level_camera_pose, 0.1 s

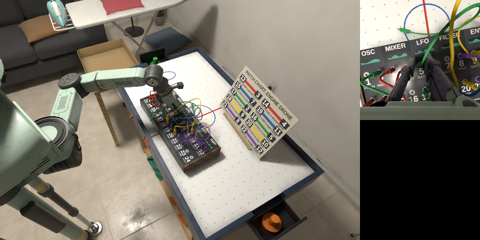R -11 822 731, 36 93 12, 32 -1 -95, 21. Base. Camera 1660, 0 78 63, 100 0 0
R497705433536593512532499405021 B500500500

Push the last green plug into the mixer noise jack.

R497705433536593512532500405026
